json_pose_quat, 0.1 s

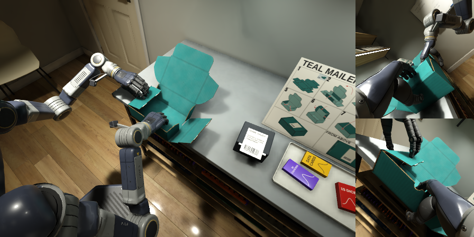R 488 -55 832, 24 8 -97, 92 30 26, 53, tips 15 12 124, 21 80 125, 4 80 125, -13 75 122, -28 77 110. L 531 87 899, 21 -57 -80, -1 81 -58, 57, tips 15 -11 124, 21 -85 125, 4 -83 125, -12 -84 121, -28 -86 109. Base. Camera 234 -447 1505, 42 42 -80, 68 -74 -3
{"right": {"position": [0.488, -0.055, 0.832], "rotation": [0.076, 0.582, 0.803, 0.105], "gripper": 0.053, "thumb": [0.015, 0.012, 0.124], "index": [0.021, 0.080, 0.125], "middle": [0.004, 0.080, 0.125], "ring": [-0.013, 0.075, 0.122], "little": [-0.028, 0.077, 0.110]}, "left": {"position": [0.531, 0.087, 0.899], "rotation": [0.100, -0.036, 0.947, -0.303], "gripper": 0.057, "thumb": [0.015, -0.011, 0.124], "index": [0.021, -0.085, 0.125], "middle": [0.004, -0.083, 0.125], "ring": [-0.012, -0.084, 0.121], "little": [-0.028, -0.086, 0.109]}, "base": [0.000, 0.000, 0.000]}

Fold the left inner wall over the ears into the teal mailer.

{"right": {"position": [0.479, -0.057, 0.874], "rotation": [0.075, 0.582, 0.803, 0.104], "gripper": 0.069, "thumb": [0.015, 0.003, 0.124], "index": [0.021, 0.090, 0.125], "middle": [0.004, 0.090, 0.126], "ring": [-0.013, 0.090, 0.122], "little": [-0.028, 0.092, 0.109]}, "left": {"position": [0.532, 0.087, 0.896], "rotation": [0.100, -0.035, 0.948, -0.299], "gripper": 0.056, "index": [0.021, -0.082, 0.126], "middle": [0.004, -0.082, 0.125]}}
